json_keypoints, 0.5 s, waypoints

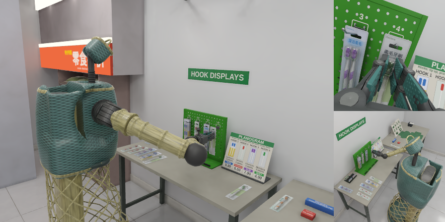R 850 -275 235, 100 8 2, 8 -100 0, 16. Base. Camera -499 -1481 798, 59 78 -21, 80 -60 2
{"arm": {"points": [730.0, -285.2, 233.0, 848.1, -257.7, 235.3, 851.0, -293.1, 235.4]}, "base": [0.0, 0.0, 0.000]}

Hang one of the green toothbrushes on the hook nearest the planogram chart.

{"arm": {"points": [767.9, -282.1, 228.2, 886.1, -255.9, 230.5, 888.8, -288.8, 230.6]}}
